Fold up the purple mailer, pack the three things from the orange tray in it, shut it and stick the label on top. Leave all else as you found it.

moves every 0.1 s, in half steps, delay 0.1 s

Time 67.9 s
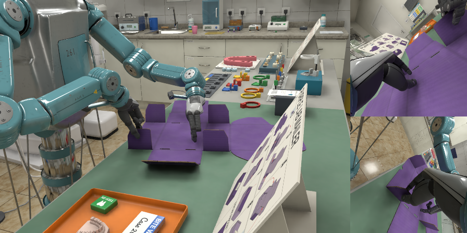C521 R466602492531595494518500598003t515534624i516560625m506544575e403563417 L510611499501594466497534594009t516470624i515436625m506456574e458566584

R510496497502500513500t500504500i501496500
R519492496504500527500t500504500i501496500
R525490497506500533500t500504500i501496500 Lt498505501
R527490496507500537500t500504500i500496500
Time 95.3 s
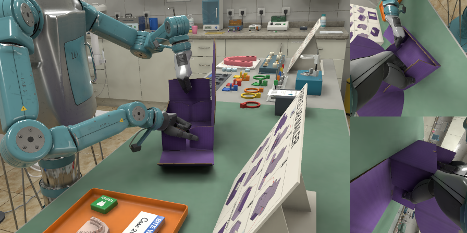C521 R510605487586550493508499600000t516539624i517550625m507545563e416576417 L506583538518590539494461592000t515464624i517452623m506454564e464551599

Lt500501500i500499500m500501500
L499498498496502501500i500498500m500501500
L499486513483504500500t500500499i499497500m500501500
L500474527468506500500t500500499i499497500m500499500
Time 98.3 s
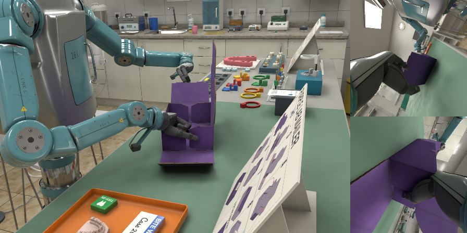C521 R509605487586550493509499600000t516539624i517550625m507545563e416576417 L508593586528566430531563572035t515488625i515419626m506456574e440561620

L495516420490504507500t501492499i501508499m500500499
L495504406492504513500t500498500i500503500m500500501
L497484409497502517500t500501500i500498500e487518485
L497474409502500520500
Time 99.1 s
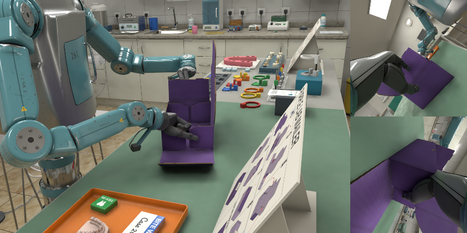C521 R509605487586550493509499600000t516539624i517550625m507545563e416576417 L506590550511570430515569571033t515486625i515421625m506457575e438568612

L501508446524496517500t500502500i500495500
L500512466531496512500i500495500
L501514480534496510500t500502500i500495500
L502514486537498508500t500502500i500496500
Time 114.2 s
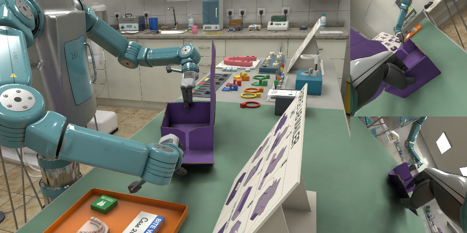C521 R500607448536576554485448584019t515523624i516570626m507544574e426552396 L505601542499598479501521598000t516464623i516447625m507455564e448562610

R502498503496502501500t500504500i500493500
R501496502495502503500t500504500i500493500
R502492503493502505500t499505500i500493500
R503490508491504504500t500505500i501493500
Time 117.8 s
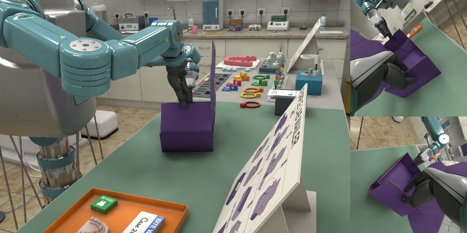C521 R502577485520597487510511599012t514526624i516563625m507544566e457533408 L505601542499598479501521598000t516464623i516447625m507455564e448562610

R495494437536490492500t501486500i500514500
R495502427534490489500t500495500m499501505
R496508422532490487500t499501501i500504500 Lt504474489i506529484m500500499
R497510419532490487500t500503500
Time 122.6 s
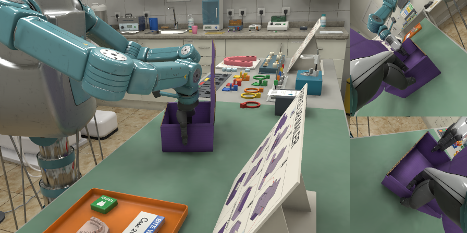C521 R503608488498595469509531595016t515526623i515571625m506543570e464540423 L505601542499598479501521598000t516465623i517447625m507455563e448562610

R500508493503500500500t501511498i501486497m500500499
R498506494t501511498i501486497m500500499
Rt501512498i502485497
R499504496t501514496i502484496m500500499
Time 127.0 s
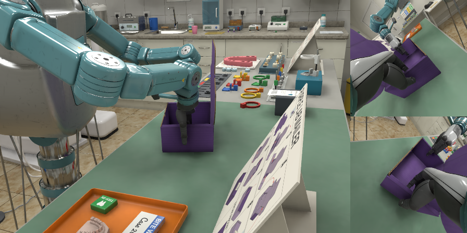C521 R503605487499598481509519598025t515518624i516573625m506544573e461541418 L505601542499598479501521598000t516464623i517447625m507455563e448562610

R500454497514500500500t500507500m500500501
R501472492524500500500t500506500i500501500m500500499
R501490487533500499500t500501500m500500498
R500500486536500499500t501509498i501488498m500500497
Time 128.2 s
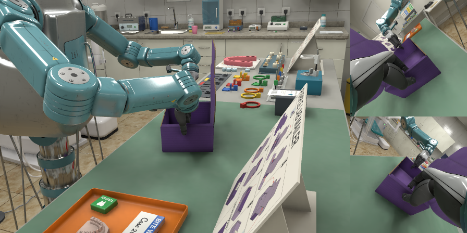C521 R502598485501598522508478597000t516538622i517559623m506544568e449545406 L505601542499598479501521598000t516464623i517447625m507455563e448562610

R501504502t502516494i503482493
R502508499t502518493i503481492m500500499
R502514499t502520493i503479491
R500520497t502520492i504478490m500501499
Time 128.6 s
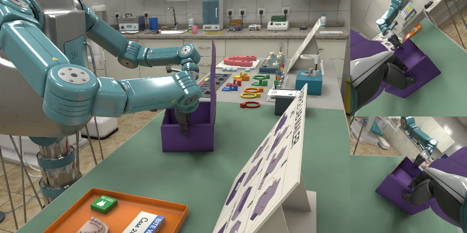C521 R502599485501597522508478597000t516539622i516558624m506544566e449545406 L505601542499598479501521598000t516465623i517447625m507455563e448562610

R499528498
R496534501t501520491i498475487m500500499
R496542501t501521491i500475488m500500499
R498548501t502521490i502474487
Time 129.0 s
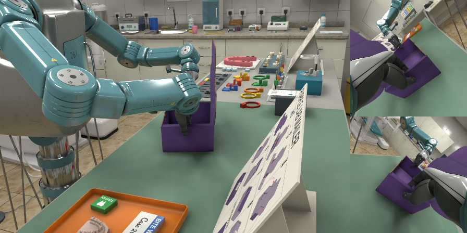C521 R503600484502597523509477597000t516541621i517559624m506544565e448546406 L505601542500598479501521598000t516465623i517447625m507455563e448562610

R500546500t503522490
Rt503523489i505474487
R497538500t503524489i504473486m500500499
R497538500498500504500t503525488i505472486
hold
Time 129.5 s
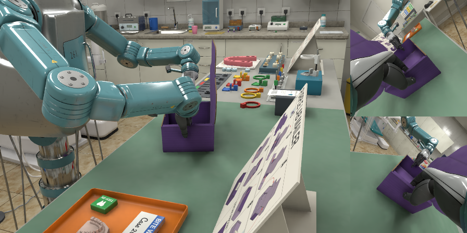C521 R503601484503597523508476597000t516541621i516558624m506545564e448547407 L505601542500598479501521598000t516465623i517447625m507455563e448562610

hold
R500540503497498502500t503523489i505474487
R502544503497496502500t503520491i504476489
R501546502t503519492i504478490
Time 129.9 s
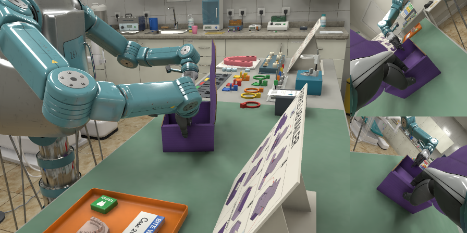C521 R503601484502597524508476597000t516541621i516558624m506546563e448547407 L505601542500598479501521598000t516465623i517447625m507455563e448562610

R506504501500500500500t502518493i504479491 L506504501500500500500
Rm500499500
R506506501
hold
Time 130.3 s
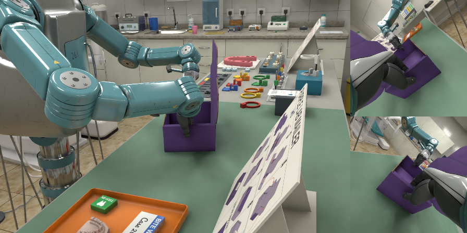C521 R504601485503597524507476597000t515540622i516558624m506545563e448548407 L506601543500598479501521598000t516465623i517447625m507455563e448562610

hold
R500516503498498504500 L500504500
R500524503496498505500t503514494i503482493
R498532504t503512495i503485494
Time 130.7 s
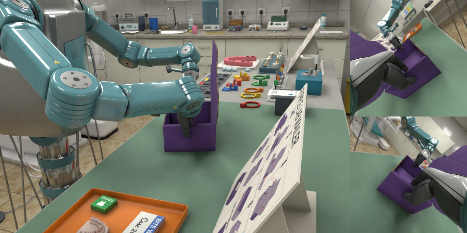C521 R504601485501597523507477597000t515541622i516558624m506545563e449548408 L506601543500598479501521598000t516465623i517447624m507455563e448562610

R497538502t502510497i503486495
R496542501t501510497i502488495
R496544501t501509497i501489496
R494544499496498505500
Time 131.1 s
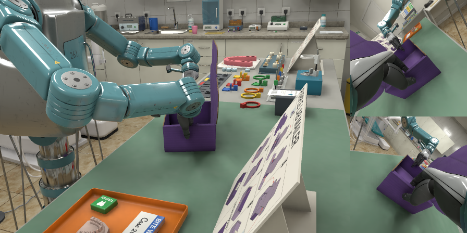C521 R504602485502597524507476597000t515538622i517557624m506546561e449548409 L506601543500598479501521598000t516465623i517447625m507455563e448562610

Rt501510497i501491497
hold
Ri501492497
hold
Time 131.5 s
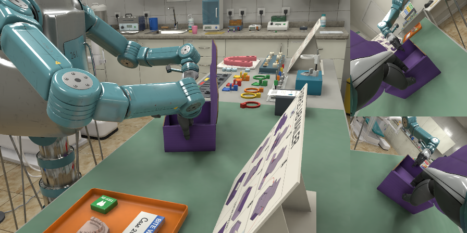C521 R504602485502597523506477597000t515537623i516557624m506546561e449548409 L506601543500598479501521598000t516465623i517447624m507455563e448562610

Rt501510497
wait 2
Rt501505499i501496499m500500501
R496540498t500501500i500499500
Rt500499500i500501500m500500501
R495542496t500501500 Lt503480493i504522489
Lt501493498i501508497
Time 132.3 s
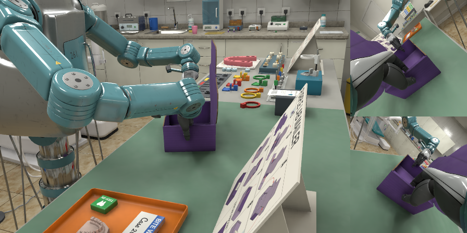C521 R504602486502597524506476597002t515534623i516557624m506546560e449549409 L505601543500598479501521598000t516465623i517447625m507455563e448562610

R495540493t500501499 L504504499t500501500i500499500
R498532494t500495500i499507501m500499503 Lt500501500i500499500
R498522494t500489500i499511501m500496507 L502504499t500501500i500499500
R499514496t501487500i499510501m500499510 L503504498t500502500i500498500
R499506496493500505500t501493501i500507501m500499512 L504500499501500502500t500505500i499493500m500500502
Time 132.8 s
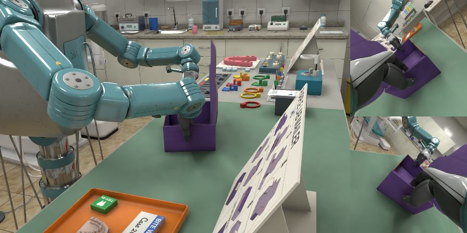C521 R504602486502597523506477597010t514529623i516564624m506545561e449549409 L505602543500598479501521598003t516468624i516445625m507455563e448562610

R499506498m500500512 L503492500506498501500t500512500i499485500
R497506502m499501515 L500480503511496502500t500512500m500501507
R497498502492498503500m499502514 L498462501513496501500t499505500m500501504
R500486503487498502500m499503511 L502446499513498501500m500500506
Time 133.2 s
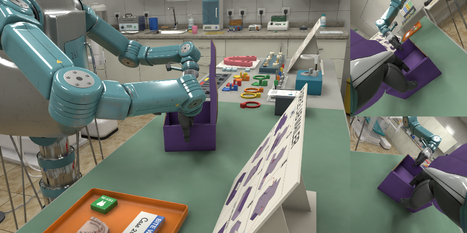C521 R504601485501598521506479598019t515522624i516571625m506543572e450548409 L506600543499599483500517599019t516478624i516432625m507456566e449561611

R501466504484500502500m500502507 L502434499510500500500t500498501m500500505
R501446504486500500500m500500502e521458495 L501430504
R500434500488500501500m500498496 L498442528497500500500
R499432496494502502500m500499495 L498456553491500501500i500499500m500500501
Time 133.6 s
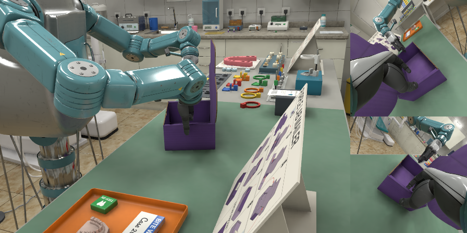C521 R504594485500599511506489599021t515522624i516571625m506545584e453542409 L506586543499600490499510600020t515478624i515429625m507456573e453555612

R493460476497514502500m500499496 L497462566488500501500
R486492453498528501500m500499498 L496464564487500499500
R482506439500534503500m500499498 L497472551490502500500
R482506437500536503500m500499498 L499480537493502500500
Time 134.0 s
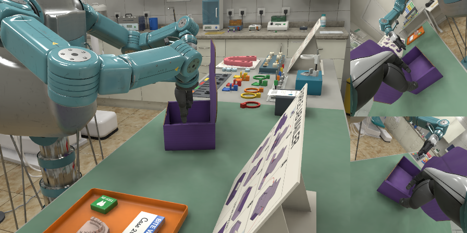C521 R503586480500600508517492598020t515522624i516571625m506543579e450536403 L505577556500598483499517598020t515478625i515429625m507456574e449552621

R485504437498536501500m500500498 L499490520496500501500
R483504438498536501500t500498500i500503500m500500498
R482502437500536503500t500492500i500509500
R482504437500536503500t500487500i500514500m500500499
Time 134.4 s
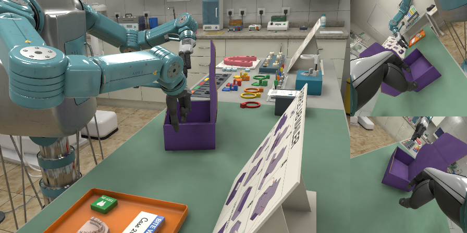C521 R499586467501600507542494590020t515522624i516571625m506543576e438533392 L505574560500598479499521598020t515478625i515428625m507456574e447551623

R483504438498536501500t500483500i500516500m500501499
R482504439498536501500t500486500i500513500
R483502438498536501500
R482502437498536501500
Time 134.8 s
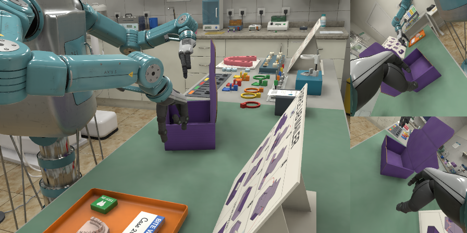C521 R495587453501600506565495576046t515505625i516589626m506544575e426528385 L505574560500598479499521598020t515478625i515428625m507456574e447551623

R482504437498536501500
R483504438498536501500
R483502438500536503500
R482502437500536503500
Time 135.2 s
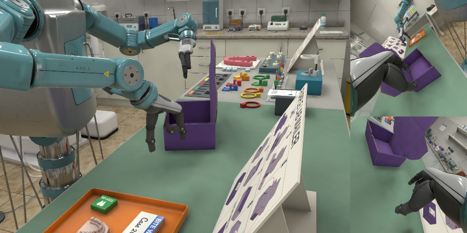C521 R492587439502600504583496555051t515501625i516592626m506544575e416521381 L505574560500598479499521598020t515478625i515428625m507456574e447551623

R482502437498536501500
R483504438498536501500
R482504439498536501500
R483502438497538502500
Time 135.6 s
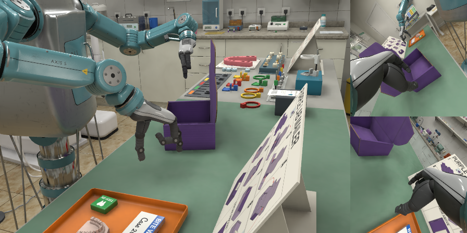C521 R488588426502600503595497531051t515501625i516592626m506544575e407515380 L505574560500598479499521598020t515478625i515428625m507456574e447551623

R482502437498538504500
R483502438500536503500
R483502438498536501500
R482504437498536501500
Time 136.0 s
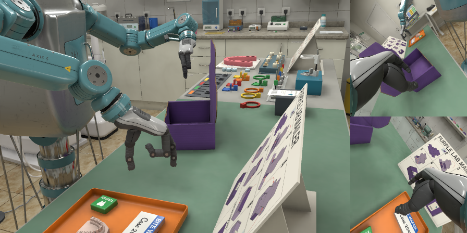C521 R484588412501600502600499504051t515501625i516592626m506544575e401509379 L505574560500598479499521598020t515478625i515428625m507456574e447551623

R482504437498536501500e480494502
R485504437498536501500e478496501
R485510437498536501500e486496500
R483520441497534502500e496498501
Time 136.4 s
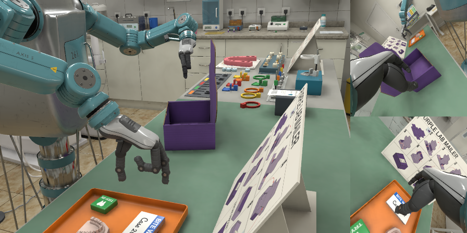C521 R480589399500600501597500477051t515501625i516592626m506544575e396507380 L505574560500598479499521598020t515478625i515428625m507456574e447551623

R489532461498524501500
R496540483498512501500
R498528494
R499510498500500500500
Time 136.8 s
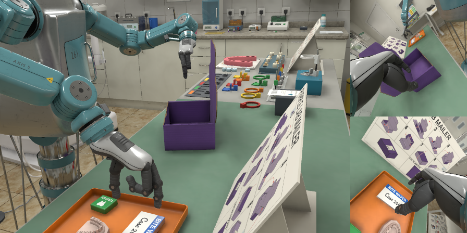C521 R478595390499600500592500460051t515501625i516592626m506544575e397508380 L505574560500598479499521598020t515478625i515428625m507456574e447551623

hold
hold
hold
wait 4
R498526501
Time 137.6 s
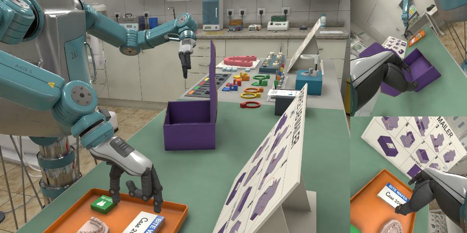C521 R478596390499600500592500460051t515501625i516592626m506544575e397508379 L505574560500598479499521598020t515478625i515428625m507456574e447551623

R500552503
R501562502
R501558502
R498546501
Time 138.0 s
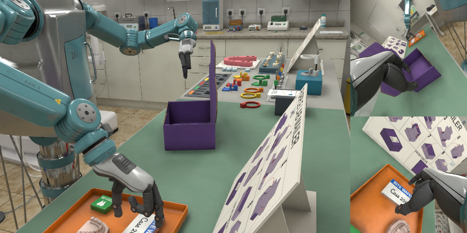C521 R478607390499600500592501460051t515501625i516592626m506544575e401512379 L505574560500598479499521598020t515478625i515428625m507456574e447551623

R500532500t500502500i500498500
R501518502t500504500i500496500
Rt500504500
Rt500504500i500495500
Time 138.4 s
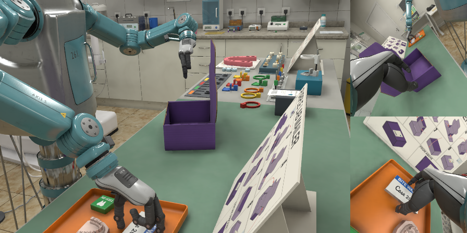C521 R478612390500600500592500460048t515504625i515590625m506544575e405516379 L505574560500598479499521598020t515478625i515428625m507456574e447551623

R497502500t500504500
Rt500504500i500495500
Rt500504500i500495500
R499502498t500504500i500495500
Rt500504500i500495500
Rt500504500i500495500
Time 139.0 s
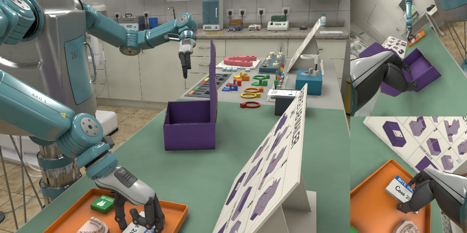C521 R478612390500600500592500460040t515509624i515585625m506544575e405516379 L505574560500598479499521598020t515478625i515428625m507456574e447551623

Ri500495500
Rt500504500i500495500
R497500500i500495500
R497492500m500500499
R498476501t501511499i501488499m500500497
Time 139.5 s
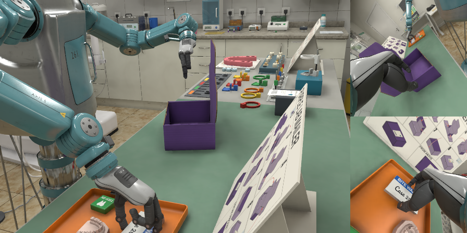C521 R478612390500600500592500460036t515512625i515582625m506544575e405516379 L505574560500598479499521598020t515478625i515428625m507456574e447551623

R501446502t501519498i502482498
R503428500t501520497i502481497m500500497
R500448500t501521497i502479497m500500497
Rm500500497
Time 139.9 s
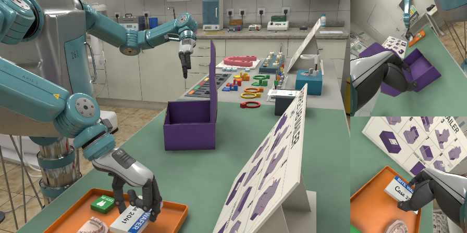C521 R478601390500600500592500460033t515513624i515580625m506544571e400511379 L505574560500598479499521598020t515478625i515428625m507456574e447551623

Rm500500497
Rm500500497
R501494502
R503458508500496500500m500500497
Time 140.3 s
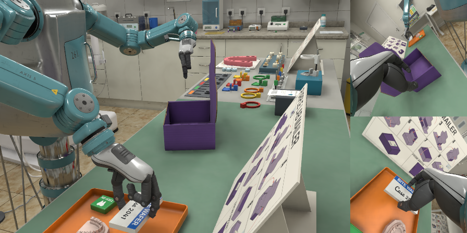C521 R478600390499600500592500460033t515513625i515580626m506544567e399510379 L505574560500598479499521598020t515478625i515428625m507456574e447551623

R506424518500490500500
R511434544500478500500m500500497
R515466566500468500500
R520488577501464502500
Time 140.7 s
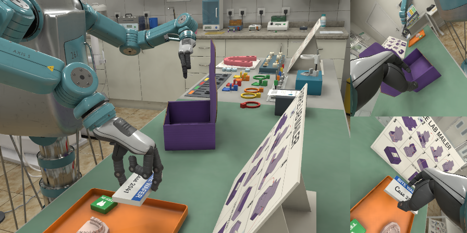C521 R480588397500600499596500471033t515513625i515579626m506544564e396506380 L505574560500598479499521598020t515478625i515428625m507456574e447551623

R520496577501464502500m500501499
R518496578500462500500
R518496578500462500500
R518498578502462499500
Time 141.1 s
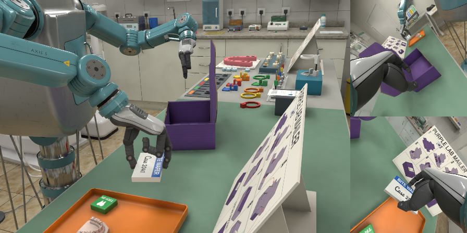C521 R484587414499600499600501498034t515513625i515579626m506545563e401509379 L505574560500598479499521598020t515478625i515428625m507456574e447551623

R518498578502464499500
R517496576500464500500
R520496577500462500500
R520496577503462500500
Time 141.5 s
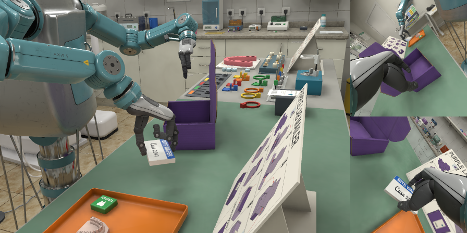C521 R487586430499600499597501526034t515513625i515579626m506545563e409516380 L505574560500598479499521598020t515478625i515428625m507456574e447551623

R520496577503464500500
R518496578500464500500e559528517
R518498578500462500500e560526519
R520496577502462499500
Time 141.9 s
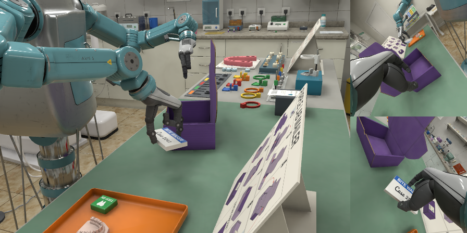C521 R492585447499600499586501551034t515513625i515579626m506545563e420523383 L505574560500598479499521598020t515478625i515428625m507456574e447551623

R517498576502464499500
R517496576500464500500
R518496578500462500500
R518496578500462500500t502521496
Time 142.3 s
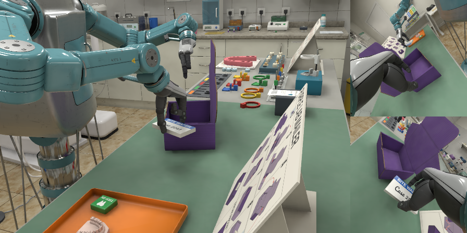C521 R495585464499600500568501573034t515513625i515579626m506545563e433529388 L505574560500598479499521598020t515478625i515428625m507456574e447551623

R518498578500464500500
R518496578500464500500
R518496578502462499500
R520496577502462499500
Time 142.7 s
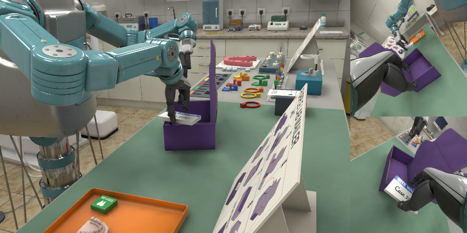C521 R499584480499600499545501589034t515514624i515580626m506545563e447534399 L505574560500598479499521598020t515478625i515428625m507456574e447551623

R519498575500464500500
R517500576500464500500
R519508575500464500500e549504573
R515538563502470499500
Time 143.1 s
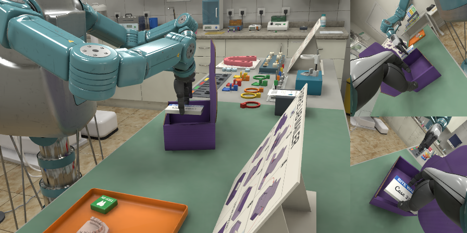C521 R503584497499600500519501598034t515514624i515580626m506545563e459536413 L505574560500598479499521598020t515478625i515428625m507456574e447551623

R510570545502478499500
R503594522
R502600506
R500586500
